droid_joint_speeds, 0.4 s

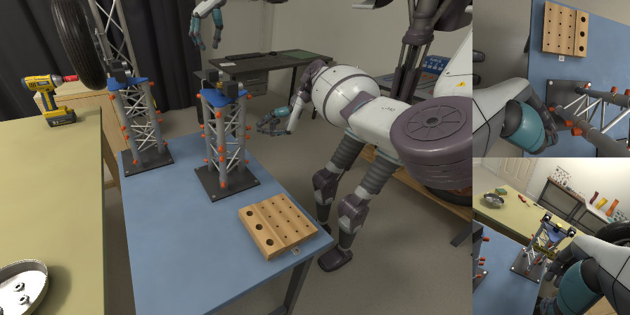R joints 54 82 -39 129 61 -70 47, 560 -380 1135, 0 0 -100, 100 0 0, 28, tips 21 34 153, 34 83 154, 9 82 155. L joints 66 24 -102 127 12 -93 -123, 455 -106 895, 76 -55 -36, 5 -50 87, 0, tips 21 -51 153, 25 -68 155, 8 -55 85. Torso joints 546. Base. Camera 797 528 1283, -29 -75 -60, -93 36 -1

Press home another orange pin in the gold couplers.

[0.00, 0.01, 0.00, 0.01, 0.00, 0.01, 0.00, 0.77, 0.000, 0.000, 0.000, 0.000, 0.000, 0.000, 0.000, 0.000, 0.000, 0.06, 0.03, 0.04, -0.03, 0.07, 0.06, -0.05, 1.00, 0.000, 0.000, 0.000, 0.000, 0.000, 0.000, 0.000, 0.000, 0.000, 0.000, 0.000, 0.000, 0.000]
